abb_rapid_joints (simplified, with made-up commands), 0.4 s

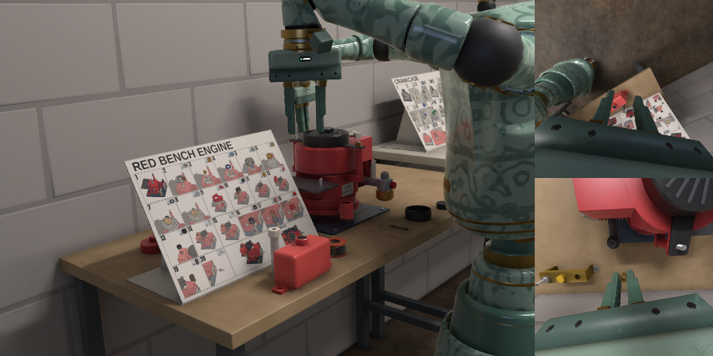R joints 107 65 -100 96 132 -108 -86, 483 -381 981, -6 4 -100, 48 88 0, 12. L joints 111 66 -81 96 152 -140 1, 468 399 1111, 1 -1 -100, 100 10 0, 34. Torso joints 304. Base. Camera 458 1359 1263, 8 -97 -24, -100 -7 -5
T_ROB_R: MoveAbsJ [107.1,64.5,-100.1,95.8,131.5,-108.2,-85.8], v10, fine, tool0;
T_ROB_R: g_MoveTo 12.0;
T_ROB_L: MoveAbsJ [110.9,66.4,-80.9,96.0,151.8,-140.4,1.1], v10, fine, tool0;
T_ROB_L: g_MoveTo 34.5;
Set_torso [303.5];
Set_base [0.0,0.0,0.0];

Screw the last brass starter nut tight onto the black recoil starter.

T_ROB_R: MoveAbsJ [107.2,57.1,-97.3,96.1,134.9,-113.7,-107.8], v150, fine, tool0;
T_ROB_R: g_MoveTo 0.0;
T_ROB_L: MoveAbsJ [110.4,66.4,-80.8,96.0,151.4,-140.1,0.8], v10, fine, tool0;
Set_torso [305.2];
Set_base [0.1,-0.1,0.0];
